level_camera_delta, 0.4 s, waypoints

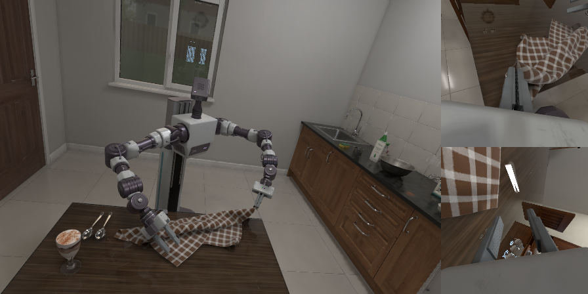R -53 754 723, 77 55 -33, 60 -80 6, 48. L 317 720 1018, -33 58 -74, -91 0 41, 2. Camera 832, 7 38 92, 98 -18 0

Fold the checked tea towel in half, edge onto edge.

R501506504481464529500 L500500500500500500498
